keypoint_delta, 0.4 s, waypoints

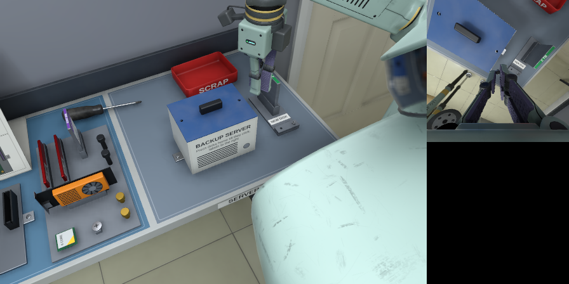R 71 436 515, 0 100 0, 54 0 84, 7. Camera 611, -3 77 64, 100 4 0

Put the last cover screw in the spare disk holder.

R570555518499500511503500488
